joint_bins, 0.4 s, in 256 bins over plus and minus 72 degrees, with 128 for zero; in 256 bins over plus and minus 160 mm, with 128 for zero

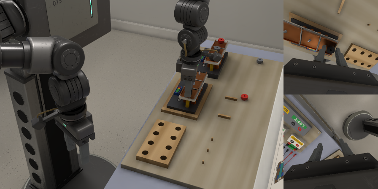R joints 120 47 -119 124 -74 13 86, 441 -325 191, 0 0 -100, -97 23 0, 55. L joints 113 19 -129 115 -53 7 -155, 472 173 111, 0 0 -100, 41 -91 0, 31. Torso joints 744. Base. Camera 1039 -835 949, -49 64 -60, 80 60 -1

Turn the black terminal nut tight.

128 128 128 128 128 128 128 128 126 130 133 127 122 129 190 73 128 128 128 128
